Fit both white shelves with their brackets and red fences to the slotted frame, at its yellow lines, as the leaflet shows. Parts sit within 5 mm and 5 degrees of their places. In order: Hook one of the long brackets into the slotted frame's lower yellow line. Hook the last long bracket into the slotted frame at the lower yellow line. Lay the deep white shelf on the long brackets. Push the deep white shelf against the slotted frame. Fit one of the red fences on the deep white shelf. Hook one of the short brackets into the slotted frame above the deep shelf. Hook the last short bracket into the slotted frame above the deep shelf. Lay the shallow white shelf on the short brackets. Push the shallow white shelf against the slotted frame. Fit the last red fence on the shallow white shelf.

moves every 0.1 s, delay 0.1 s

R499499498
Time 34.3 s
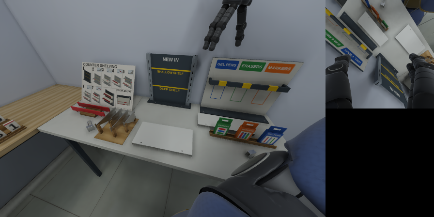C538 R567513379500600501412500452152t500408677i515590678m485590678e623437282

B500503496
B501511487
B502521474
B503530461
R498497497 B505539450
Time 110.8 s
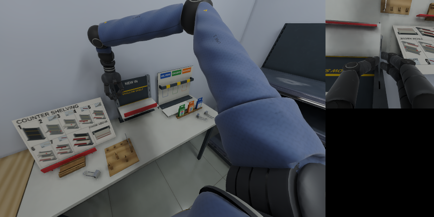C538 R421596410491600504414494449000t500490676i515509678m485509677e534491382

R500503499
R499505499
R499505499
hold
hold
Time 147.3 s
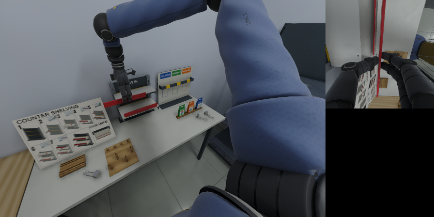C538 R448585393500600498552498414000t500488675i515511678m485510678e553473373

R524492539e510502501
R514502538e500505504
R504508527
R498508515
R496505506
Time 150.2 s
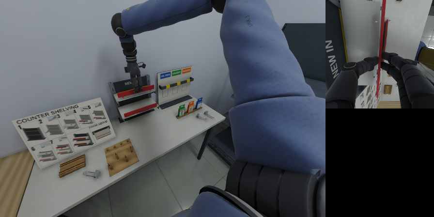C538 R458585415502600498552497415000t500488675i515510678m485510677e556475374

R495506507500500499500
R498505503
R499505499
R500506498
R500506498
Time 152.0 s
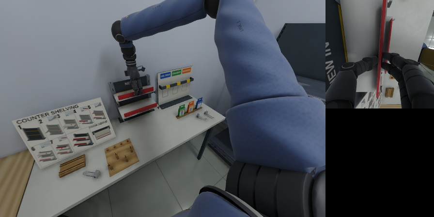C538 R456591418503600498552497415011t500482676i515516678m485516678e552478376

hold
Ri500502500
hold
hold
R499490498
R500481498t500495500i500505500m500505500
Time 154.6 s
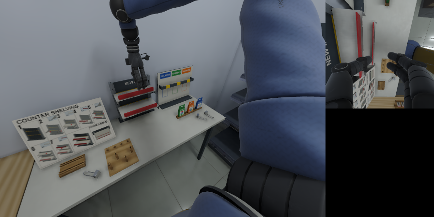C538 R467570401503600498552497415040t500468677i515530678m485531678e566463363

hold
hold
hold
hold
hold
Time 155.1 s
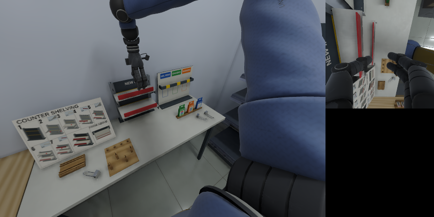C538 R467570401503600498552497415040t500468677i515530678m485531678e566463363

done
